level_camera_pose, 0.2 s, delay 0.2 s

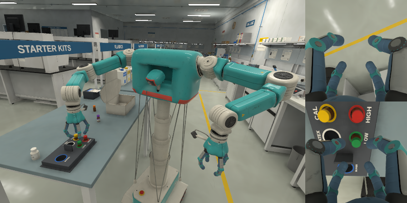R -355 439 644, 1 100 -1, 59 -1 -81, 47, tips 0 -31 123, 30 0 123, 0 29 123, -30 0 123. L 250 436 458, 1 100 1, -13 0 99, 54, tips 0 34 123, 34 0 123, 0 -34 123, -33 0 123. Base. Camera 538, 2 36 93, 100 -4 0
R411610411501600499559499419047t500500500i500500500m500500500r500500500 L562609364501600501487500599054t500500500i500500500m500500500r500500500 B500500500

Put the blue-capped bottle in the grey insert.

R405595424501600500559499419054t500497500i504500500m500504500r496500500
